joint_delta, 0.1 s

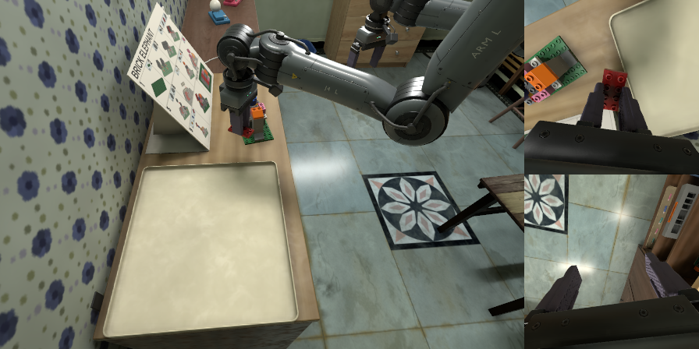R joints 15 -9 -31 78 7 -95 26, 463 7 127, 0 0 -100, 0 100 0, 94. L joints 1 4 34 96 16 -100 -12, 356 507 133, 0 1 -100, -60 80 1, 25. Torso joints 657. Base. Camera -139 708 609, 54 -29 -79, -45 -89 3

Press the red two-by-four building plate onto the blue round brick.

R500500501500500500500500 L540522403459580494670476 B500500500
